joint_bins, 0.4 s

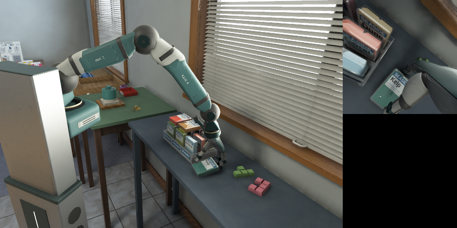R joints 67 59 84 26 -17, 282 -513 42, -33 31 -89, 56 -70 -45, 90, tips 15 -5 124, 21 102 125, 4 99 126. Torso joints 777. Base. Camera -582 -727 643, 84 37 -39, 41 -91 2

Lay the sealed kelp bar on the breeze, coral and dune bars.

128 119 163 68 124 255 128 124 125 128 130 126 128 130 126 128 128 128 128
